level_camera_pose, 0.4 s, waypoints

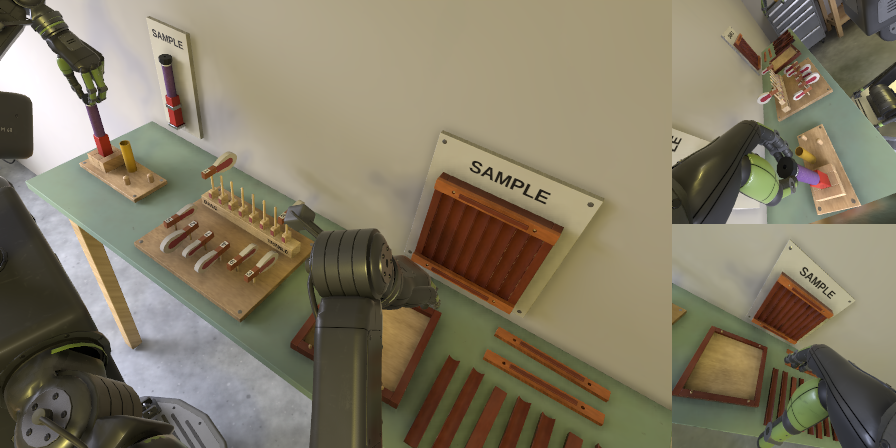R 113 514 354, 1 100 0, 74 0 67, 96, tips 15 -12 123, 21 106 124, 4 106 125, -13 107 122, -28 104 102. L -529 568 948, 1 100 0, -91 1 41, 24, tips 15 -27 124, 24 -65 125, 6 -66 125, -10 -43 56, -22 -42 51. Base. Camera 772, 6 70 71, 100 -9 0
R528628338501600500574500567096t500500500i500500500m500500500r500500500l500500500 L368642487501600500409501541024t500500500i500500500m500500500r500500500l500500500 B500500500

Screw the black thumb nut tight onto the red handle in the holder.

R528628338500600500574500567096 L367642487500600500409500541010t501483495i499507498m499508498 B500501500
